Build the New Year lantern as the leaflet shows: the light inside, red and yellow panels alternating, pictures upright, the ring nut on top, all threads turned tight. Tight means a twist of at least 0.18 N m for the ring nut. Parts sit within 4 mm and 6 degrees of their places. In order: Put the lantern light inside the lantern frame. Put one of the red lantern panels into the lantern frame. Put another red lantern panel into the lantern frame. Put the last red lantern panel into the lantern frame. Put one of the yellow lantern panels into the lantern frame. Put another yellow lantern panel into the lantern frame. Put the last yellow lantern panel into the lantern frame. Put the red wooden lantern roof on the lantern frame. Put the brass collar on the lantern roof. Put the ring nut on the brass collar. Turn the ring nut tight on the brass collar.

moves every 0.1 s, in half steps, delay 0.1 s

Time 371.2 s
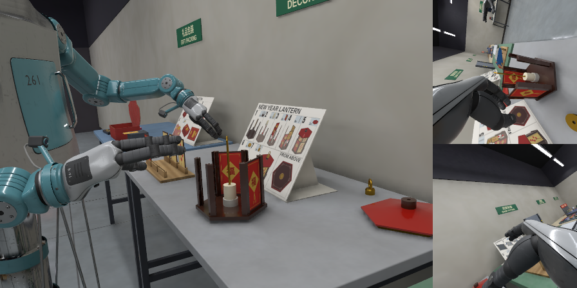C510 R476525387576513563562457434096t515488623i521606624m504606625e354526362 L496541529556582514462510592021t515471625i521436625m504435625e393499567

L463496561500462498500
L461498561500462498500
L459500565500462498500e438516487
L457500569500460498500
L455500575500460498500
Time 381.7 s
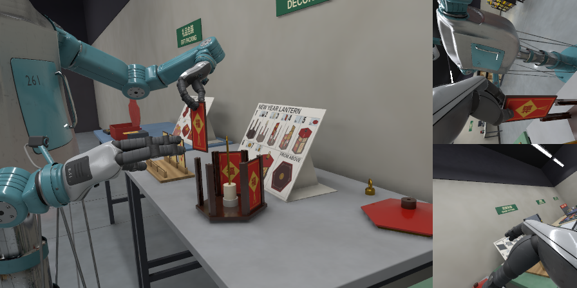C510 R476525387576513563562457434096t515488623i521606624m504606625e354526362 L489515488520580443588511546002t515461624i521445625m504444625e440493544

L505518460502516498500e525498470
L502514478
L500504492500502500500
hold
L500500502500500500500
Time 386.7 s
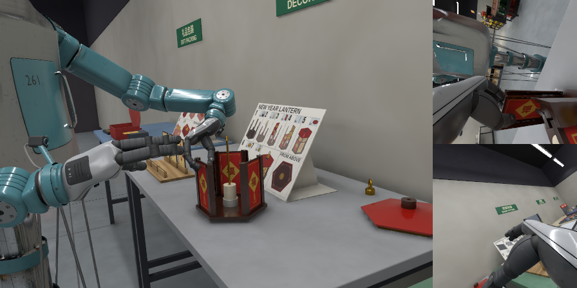C510 R476525387576513563562457434096t515488623i521606624m504606625e354526362 L489555482514580442593509536020t515470624i521436625m504436625e441505531

L500458502500498500500t500501500i500499500m500499500
L508450516500488500500
L517456530500476500500
L519470536500468500500
L515484534500462500500
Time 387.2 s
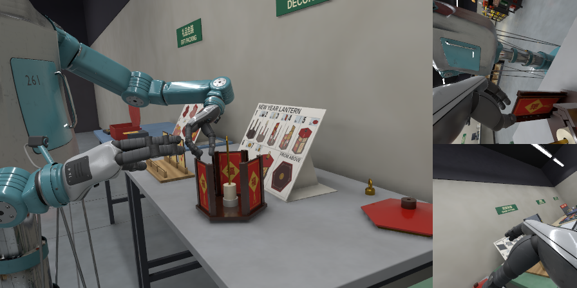C510 R476525387576513563562457434096t515488623i521606624m504606625e354526362 L492545487523581446587509549022t515471624i521435625m504435625e438502539

L513494530500460500500
L511496528500460498500
L511496528500460498500
L511496530500460500500
L509498530500460500500
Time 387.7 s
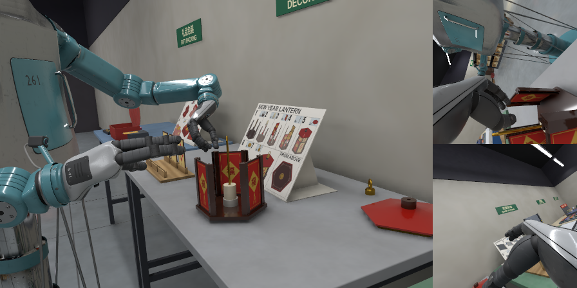C510 R476525387576513563562457434096t515488623i521606624m504606625e354526362 L496543494539581456566508575022t515471624i521435625m504435625e429503547

L509498530500460498500e459496535
L509498530502460498500e459492535
L509500530502460500500
L509500530500460500500
L509498532500460498500
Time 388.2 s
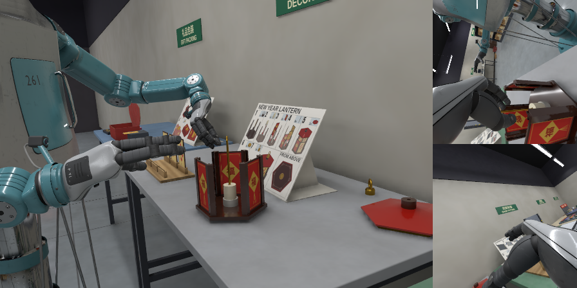C510 R476525387576513563562457434096t515488623i521606624m504606625e354526362 L499543502552581474535507593022t515471624i521435625m504435625e419503556

L507498534500460498500
L507500534500460498500
L507500536500460498500
L507502536500460498500
L507502538500460498500
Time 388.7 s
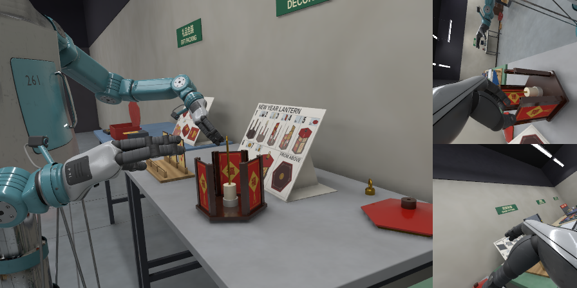C510 R476525387576513563562457434096t515488623i521606624m504606625e354526362 L501543512559581495499506600022t515471624i521435625m504435625e410500562

L505500538502460498500
L503500538502460500500
L503502540500460500500
L503502542500460498500
L501502544500460498500
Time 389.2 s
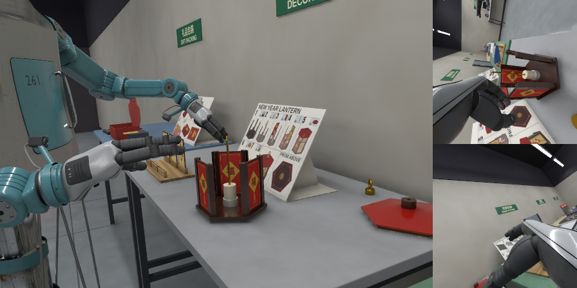C510 R476525387576513563562457434096t515488623i521606624m504606625e354526362 L502543524557580519461506592022t515471624i521435625m504435625e402497566

L499502544500460498500
L499502548500460498500
L497502548500460498500
L495504550500458500500
L493504552500458500500
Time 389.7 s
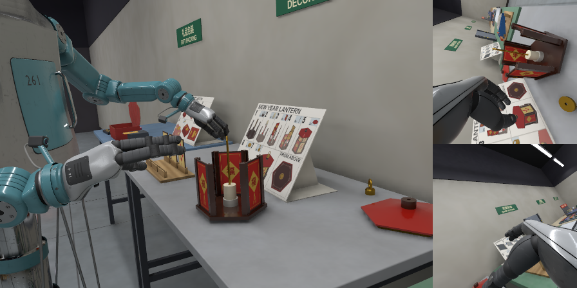C510 R476525387576513563562457434096t515488623i521606624m504606625e354526362 L502544536549579536434507575022t515471624i521435625m504435625e398500565

L491502554500460498500
L487502554500460498500
L483504556500460498500
L481504556500460498500
L477502558500460500500
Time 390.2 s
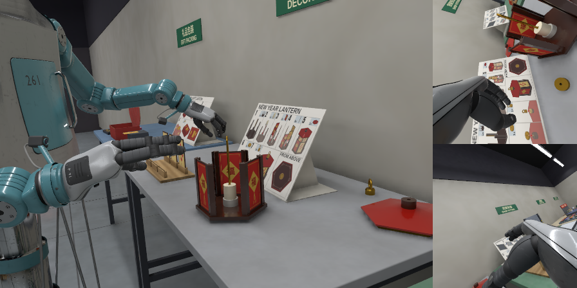C510 R476525387576513563562457434096t515488623i521606624m504606625e354526362 L498545551534579551412509546022t515471624i521435625m504435625e393507561

L473502559500458500500
L471504559500458500500
L467504559500460500500
L461502561500460500500
L457502561498460500500
